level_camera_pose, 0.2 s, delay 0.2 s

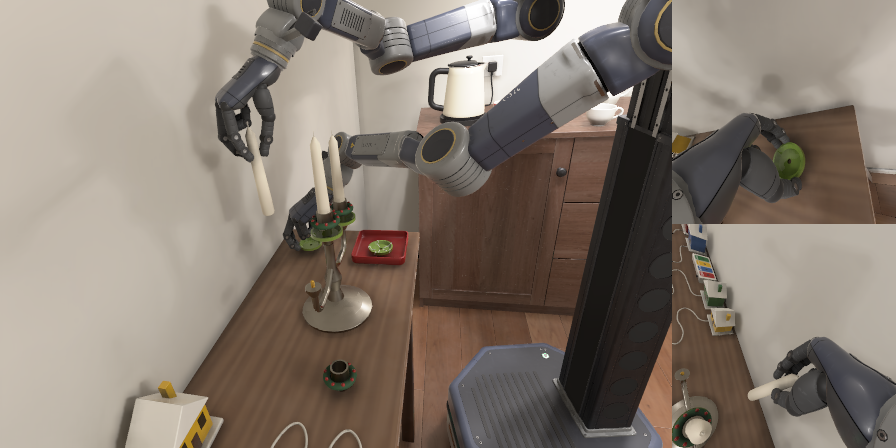R -153 185 613, 0 100 0, -89 0 -45, 11, tips 15 32 125, 24 58 125, 6 58 126, -10 41 61, -21 40 55. L -116 483 820, 1 100 0, 96 -1 29, 51, tips 15 -14 125, 23 -79 125, 6 -80 126, -10 -41 59, -21 -40 54. Base. Camera 1288, -5 48 88, 99 11 0
R462546403500600500411500455011t500500500i500500500m500500500r500500500l500500500 L471621455501600500596499529051t500500500i500500500m500500500r500500500l500500500 B500500500

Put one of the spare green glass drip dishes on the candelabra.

R462546403500600500411500455000t500504499i499498500m500497499 L483613455501600500596499528035t501488499i500505500m500507499
